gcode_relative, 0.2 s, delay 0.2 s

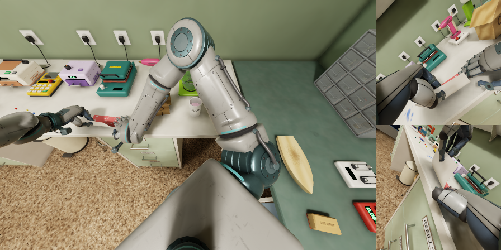R 533 -22 730, 16 1 -99, 99 6 16, 46, tips 50 84 73, 27 139 94, 4 151 96, -18 141 93, -39 121 81. L 635 71 832, 11 -12 -99, -69 70 -16, 0, tips 18 -42 121, 21 -55 121, 4 -58 123, -12 -72 120, -28 -73 108. Camera 101 -47 1307, 40 -36 -85, -67 -74 0

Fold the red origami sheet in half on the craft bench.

T1 G91 G1 X0.0 Y-0.1 Z0.0 A0.0 B0.0 C0.0 S44.9
T2 G91 G1 X10.1 Y-13.3 Z-3.1 A5.4 B4.7 C0.9 S0.0
